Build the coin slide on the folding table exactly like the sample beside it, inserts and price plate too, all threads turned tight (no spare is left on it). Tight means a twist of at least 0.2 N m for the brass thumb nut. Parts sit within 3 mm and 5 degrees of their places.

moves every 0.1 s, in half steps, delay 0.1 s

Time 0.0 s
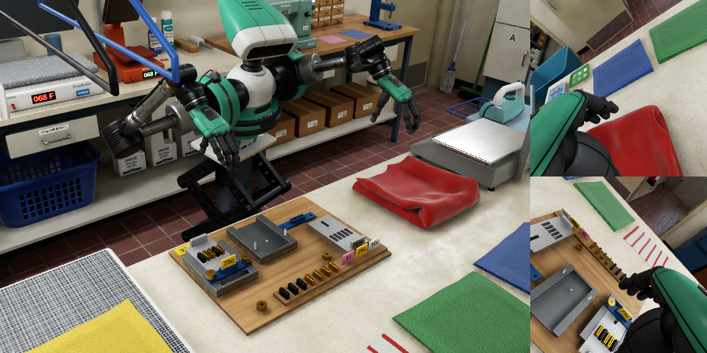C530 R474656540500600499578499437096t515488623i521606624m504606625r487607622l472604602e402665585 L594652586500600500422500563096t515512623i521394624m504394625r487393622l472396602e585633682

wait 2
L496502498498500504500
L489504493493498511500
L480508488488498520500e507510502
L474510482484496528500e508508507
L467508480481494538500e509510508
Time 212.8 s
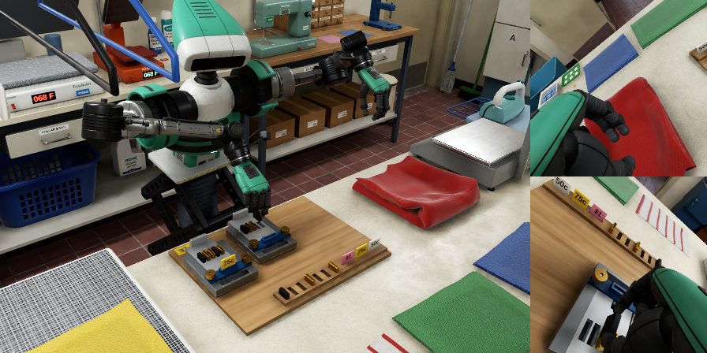C530 R500701546500600499560500420014t516527624i516566625m506545563r490542556l478542551e405633539 L584656614500600500433500575024t515472624i524434625m507434625r490460566l478461560e567652705

hold
hold
hold
R500502503
R500506503501498502500
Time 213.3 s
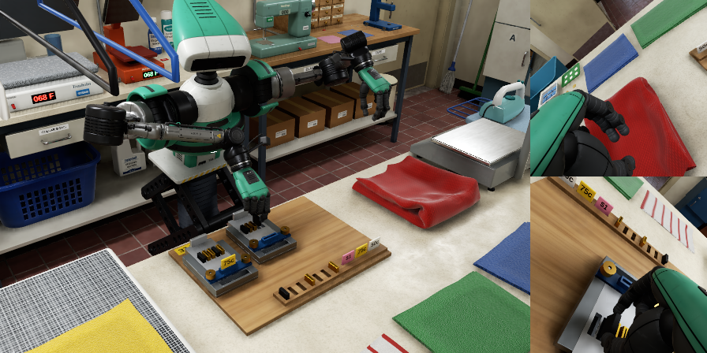C530 R500703547500600500560500420014t516527624i516566625m506545563r490542556l478542551e406633538 L584656614500600500433500575024t515472624i524434625m507434625r490460566l478461560e567652705

R501508502
R500508497
R499508496
R498508497
R499506498
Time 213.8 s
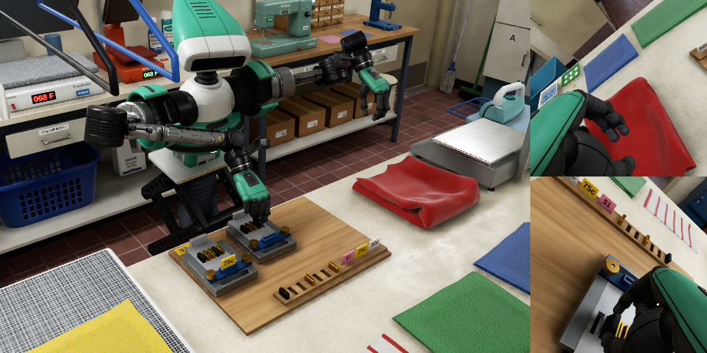C530 R500706546499600500561501421014t516527624i516566625m506545563r490542556l478542551e406634538 L584656614500600500433500575024t515472624i524434625m507434625r490460566l478461560e567652705

R499508498
R500512500
R501514502
R501510502
hold
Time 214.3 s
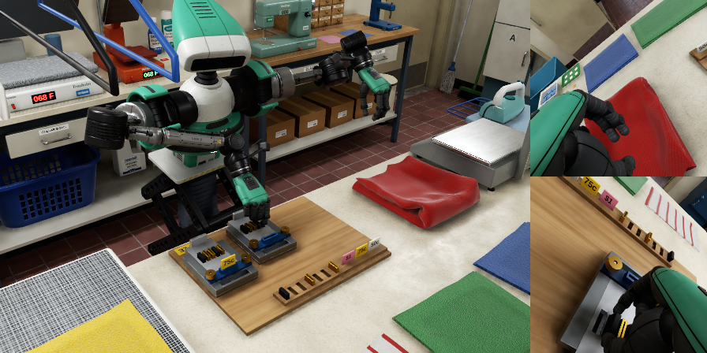C530 R500708546499600500561501421014t516527624i516566625m506545563r490542556l478542551e407635537 L584656614500600500433500575024t515472624i524434625m507434625r490460566l478461560e567652705

hold
Rt500510498i501491498r500501500
Rt500503499i500497499
Rt500499500i500501500r500499500
Rt500499500i500501500r500499500
Rt500498500i500502500
Rt500498500i500502500
hold
Rt500498500i500502500m500499503r500499502l500499502
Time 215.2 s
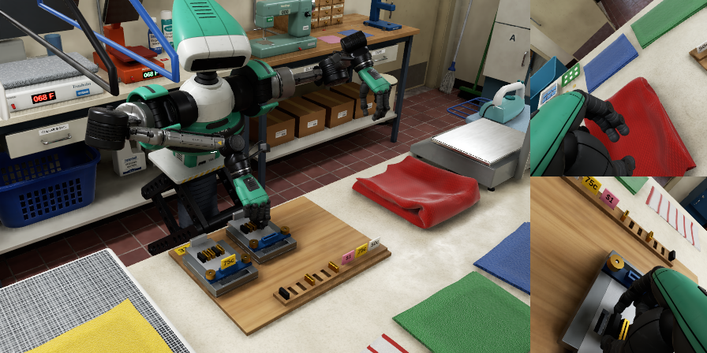C530 R500709546499600500561501421019t515523624i515569625m506545563r490542556l478542551e407636537 L584656614500600500433500575024t515472624i524434625m507434625r490460566l478461560e567652705

R500496500m500498507r500499504l501498503
R500478500i500502500m500498507l501498506e496488505
R502460493t500498500i500502500m500500507r500499506l500500504e491482507
R513452477m500500505l500500503e495484506
R525458458i500501500m500500502r500500504l500500502e502488503
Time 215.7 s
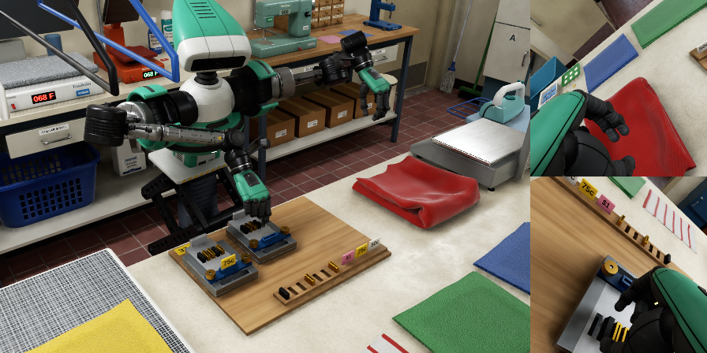C530 R501702544499600500561501421022t515521624i515572625m506543572r490540564l478540557e406633539 L584656614500600500433500575024t515472624i524434625m507434625r490460566l478461560e567652705

R539474436m500500502r500500502e517494499
R549490419e529504495
R554498410r500500501l501500501e538508493
R556500409e541508494
R556498409500498497500e548506496
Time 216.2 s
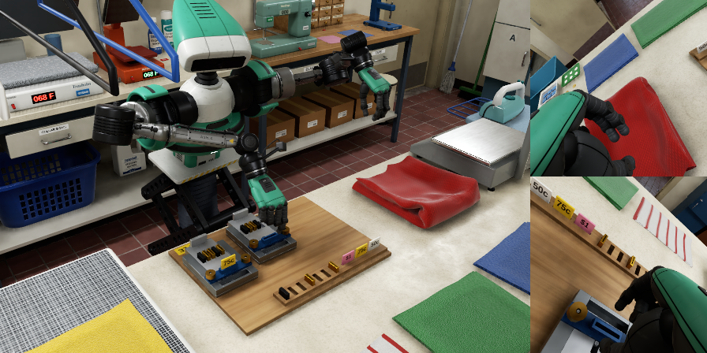C530 R513699525498600501561502421022t515521624i515573625m506543574r490540566l479540559e414633538 L585656613500600500433500575024t515472624i524434625m507434625r490460566l478461560e567652705

R554500410l500499501
R553502408
R554502410498500497500
R552500411e564522501
R549502419e562518505
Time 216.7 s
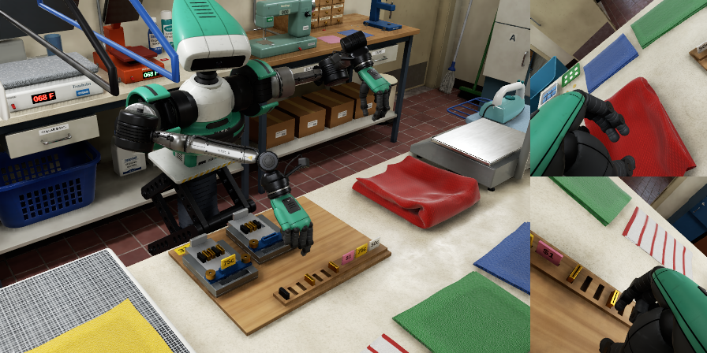C530 R528699502500600501562501421022t515521624i515573625m506543574r490540566l479539560e428638537 L584656613500600500433500575024t515472624i524434625m507434625r490460566l478461560e567652705

R535510440
R522516463
R509512483
R504506495
hold
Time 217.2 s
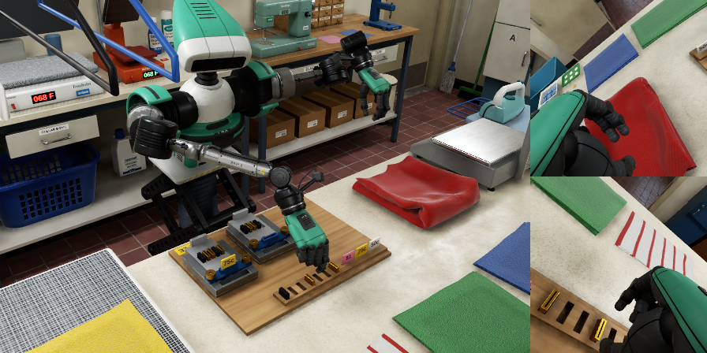C530 R533701493500600500562500421023t515521624i515573625m506543574r490540566l479539560e436641538 L584656613500600500433500575024t515472624i524434625m507434625r490460566l478461560e567652705

hold
R500512500
R502526499
R502536499
R500536500t500501500i500499500
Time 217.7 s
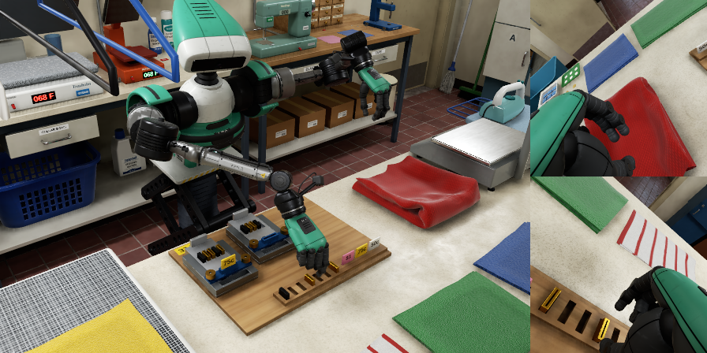C530 R534706493500600500562500421023t515521624i515573625m506543574r490540566l479539560e437643538 L584656614500600500433500575024t515472624i524434625m507434625r490460566l478461560e567652705

R500532500t500503500i500497500l500500499
R498528501t500501500i500499500
R500514500t500503500i500497500
Rt500508499i500492499m500500497r500501498l501501498
R500500500t500501500i500499500m500501500r500501500l501500500
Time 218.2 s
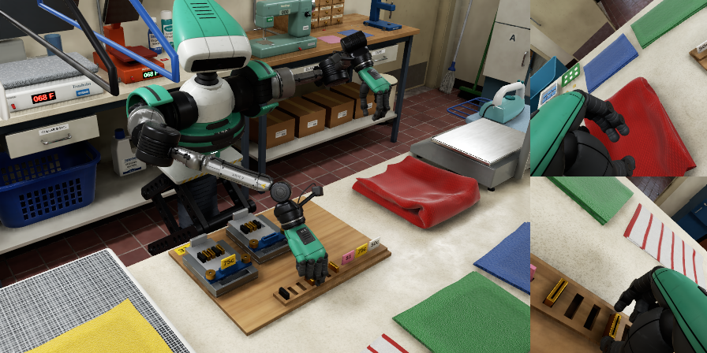C530 R534711493500600500562500421018t515523624i515570625m506543574r490540566l478539559e437646537 L584656614500600500433500575024t515472624i524434625m507434625r490460566l478461560e567652705

Rt500498501i500501501m500500501r500500501
Rt500502500i500498500m500500501r500500501
Rt501509498i501491498m500500497r500500497l500501498
Rt501515496i502485496m500500497l500500497
Rm500500497r500500497l501500497
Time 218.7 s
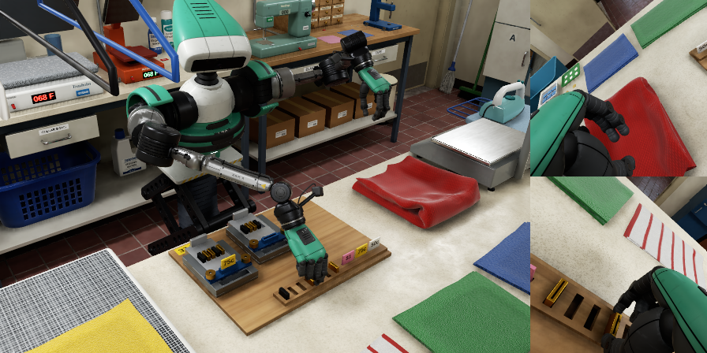C530 R534712493500600500562500421013t516527624i516567625m506544571r490540564l479539557e437646537 L584656613500600500433500575024t515472624i524434625m507434625r490460566l478461560e567652705

Rm500500497r500500497l501501498
Ri501488497m500500497r500500497l501501498
Rt501512497m500500497r500500497l500500498
Rm500500497r500500497l500500498
R500496500
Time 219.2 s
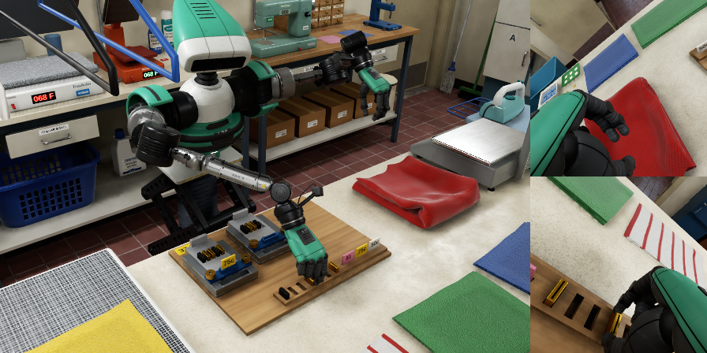C530 R534712493500600500562500421013t515527624i515567625m507544567r490540559l479540554e437646537 L584656614500600500433500575024t515472624i524434625m507434625r490460566l478461560e567652705

R500478500m500500497r500501498l500501498
R498458501e498476504
R495438506
R491430517m500501498r499501498l500501499
R479446542
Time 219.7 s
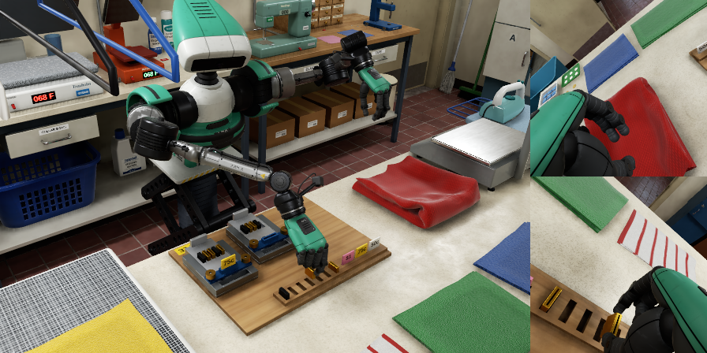C530 R533701494500600500562500421013t515527624i515566625m507544563r490541557l479541552e435640538 L585656614500600500433500575024t515472624i524434625m507434625r490460566l478461560e567652705

R466466564
R455486583r500502499
R448494593501502502500e440472501
R447500597e444476503
R448498599e448480505
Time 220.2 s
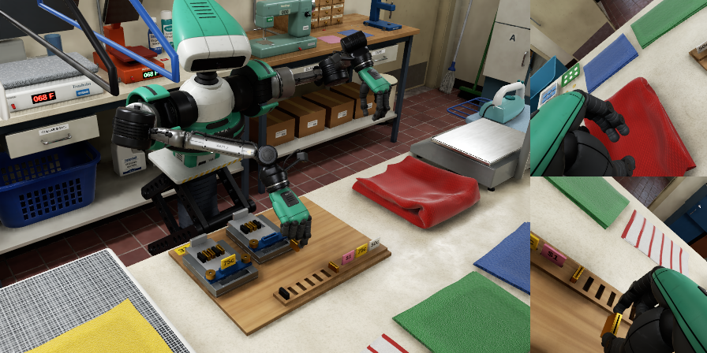C530 R522696514500600500561500421014t515527624i515566625m507545562r490543556l478542551e421633538 L584656613500600500433500575024t515472624i524434625m507434625r490460566l478461560e567652705

R448502599e452488504
R448502596e455490504
R448500596503502500500e462488507
R448500596e466492506
R455508586e479492506
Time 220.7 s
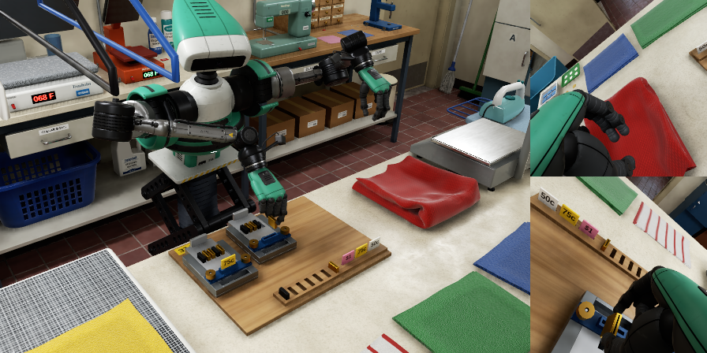C530 R508696539501600500560500420014t515527624i515566625m507545562r490543556l478542551e410631539 L584656614500600500433500575024t515472624i524434625m507434625r490460566l478461560e567652705

R464518568
R478532543
R489538519
R496528505
hold
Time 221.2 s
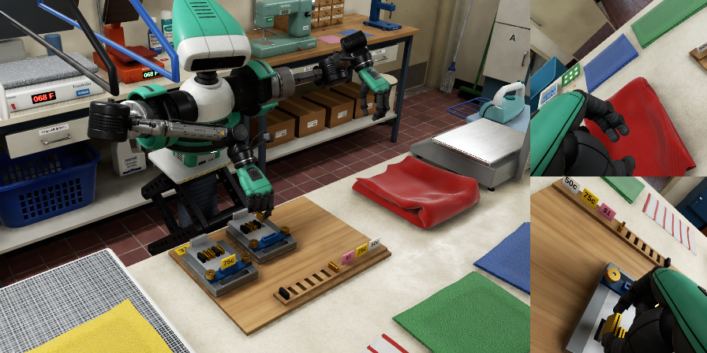C530 R503703548500600501560501420014t515527624i515566625m507545562r490543556l478542551e409632539 L584656613500600500433500575024t515472624i524434625m507434625r490460566l478461560e567652705

hold
hold
R502502503498500501500
R502506506497498502500
R502508503
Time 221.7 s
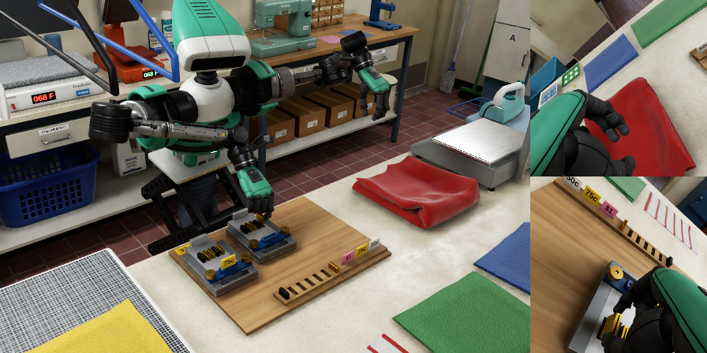C530 R503704549499600500561500421014t515527624i515566625m507545562r490543556l478542551e410632538 L584656614500600500433500575024t515472624i524434625m507434625r490460566l478461560e567652705

R500508500
R500508497
R498508497
R498508497
R499508498
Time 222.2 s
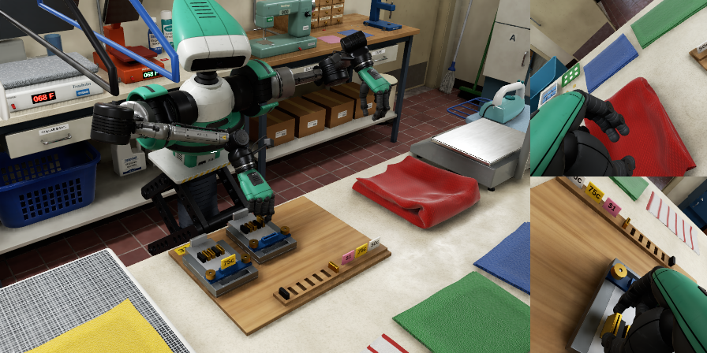C530 R503706548499600500561500421014t515527624i515566625m507545562r490543556l478542551e410633538 L584656614500600500433500575024t515472624i524434625m507434625r490460566l478461560e567652705

R500510500
R501514502
hold
hold
hold
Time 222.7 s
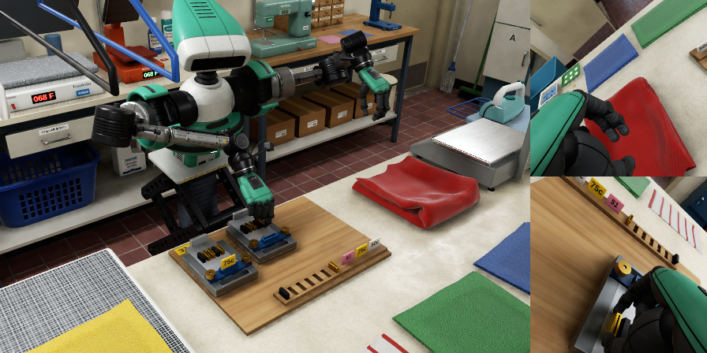C530 R503709549499600500561500421014t515527624i515566625m507545562r490543556l478542551e411634538 L584656614500600500433500575024t515472624i524434625m507434625r490460566l478461560e567652705

Rt500506499i501494499
Rt500499500i500499500
Ri500501500
Rt500499500i500502500
Rt500499500i500502500
Rt500498500i500502500
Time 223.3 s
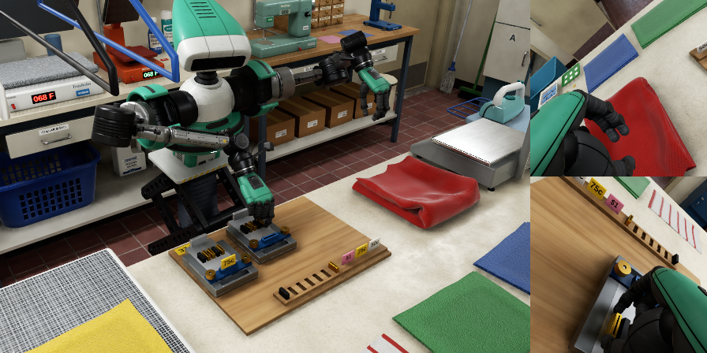C530 R503709549499600500561500421017t515525624i515569625m507545562r490543556l478542551e411634538 L584656614500600500433500575024t515472624i524434625m507434625r490460566l478461560e567652705

hold
Rt500498500i500502500m500499505r500499502l500499501
R500490500m500498507r500498506l501498505
R502470499m500499509r500498504l500499504e495484506
R517456492t500504500i500496500m500500507r500498508l501499507e501478507
R541456484e526478508
